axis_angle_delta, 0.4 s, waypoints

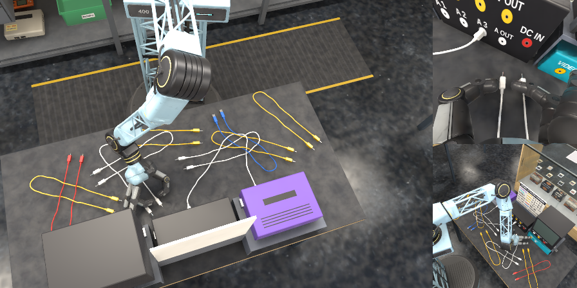R 730 -9 22, 64 44 -62, 65 -75 14, 23, tips 0 -24 157, 30 125 156, 0 22 160, -30 125 157. Base. Camera 1095 138 1374, -41 5 -91, 0 100 6

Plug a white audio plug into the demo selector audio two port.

position: 0.0 0.1 -1.4; rotation: 0.15 -0.01 -0.99 0.6; gripper: 1.1; thumb: 0.0 0.5 0.0; index: 0.0 0.1 -0.1; middle: 0.0 -0.8 0.0; ring: 0.0 0.0 0.0
base: 0.0 0.0 0.0
